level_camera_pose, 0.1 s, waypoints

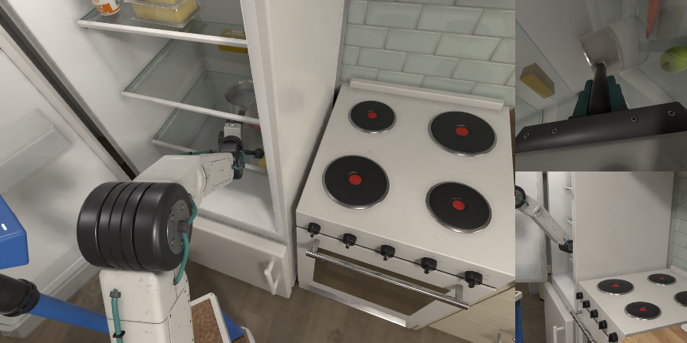R -146 694 691, 7 27 96, -14 96 -26, 21. Camera 783, -10 81 58, 99 12 0
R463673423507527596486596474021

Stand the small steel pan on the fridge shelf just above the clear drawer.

R464674423507523597487597478011
